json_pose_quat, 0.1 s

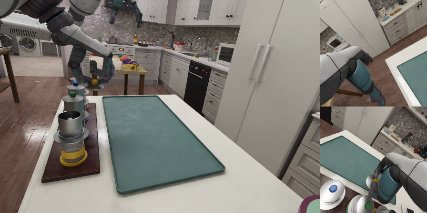R 635 -250 185, 1 0 -100, 100 -4 1, 3, tips 24 41 133, 27 72 136, 9 56 79. L 819 189 384, 0 0 -100, -100 0 0, 119, tips 22 14 152, 30 -130 154, 6 -130 154. Camera 607 -798 353, 39 83 -39, 92 -38 11
{"right": {"position": [0.635, -0.250, 0.185], "rotation": [0.003, 0.721, 0.693, 0.004], "gripper": 0.003, "thumb": [0.024, 0.041, 0.133], "index": [0.027, 0.072, 0.136], "middle": [0.009, 0.056, 0.079]}, "left": {"position": [0.819, 0.189, 0.384], "rotation": [0.000, -0.707, 0.708, 0.000], "gripper": 0.119, "thumb": [0.022, 0.014, 0.152], "index": [0.030, -0.130, 0.154], "middle": [0.006, -0.130, 0.154]}}

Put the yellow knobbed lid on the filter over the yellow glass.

{"right": {"position": [0.610, -0.296, 0.205], "rotation": [0.001, 0.722, 0.692, 0.001], "gripper": 0.000, "thumb": [0.025, 0.044, 0.132], "index": [0.028, 0.068, 0.133]}, "left": {"position": [0.818, 0.189, 0.384], "rotation": [0.001, -0.707, 0.707, 0.000]}}
